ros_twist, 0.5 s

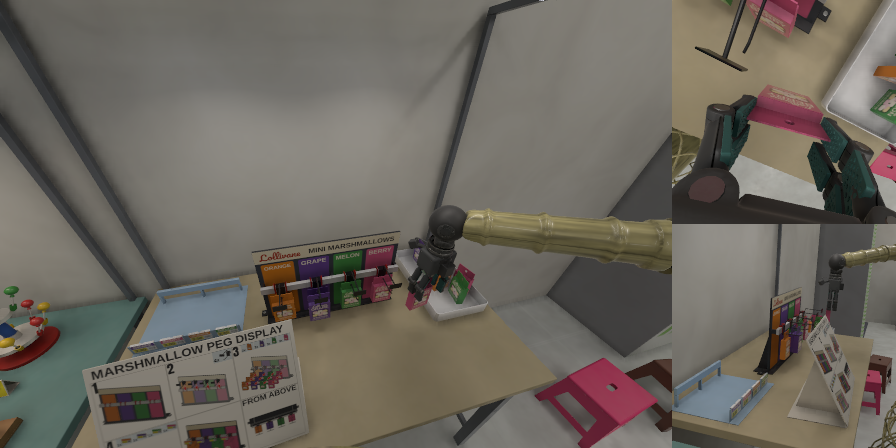R 593 -271 236, 2 0 -100, 39 -92 0, 69. Base. Camera 138 -2 760, 84 0 -55, 0 -100 0

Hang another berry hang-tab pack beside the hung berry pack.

twist: {linear: {x: -0.039, y: 0.133, z: -0.003}, angular: {x: -0.01, y: 0.01, z: -0.30}}
gripper: {position: 0.067}
cmd_vel: {linear: {x: 0.000, y: 0.000}, angular: {z: 0.000}}
